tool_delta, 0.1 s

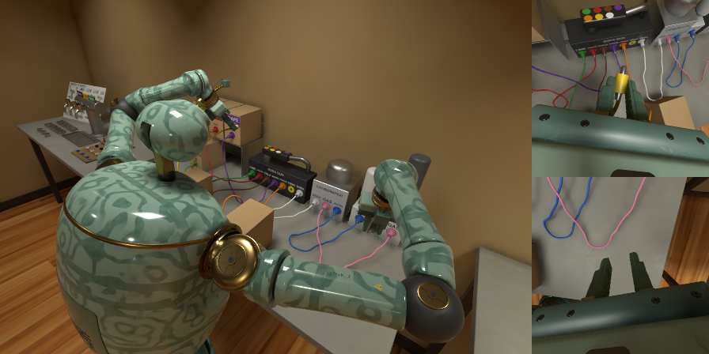R 327 496 568, 8 97 25, 95 0 -30, 28. L -113 351 958, 54 79 28, 46 0 -89, 17. Base. Camera 732, 2 51 86, 100 -4 0

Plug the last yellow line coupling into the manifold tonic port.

R500500500500500500500 L500500499500500500484 B502468500
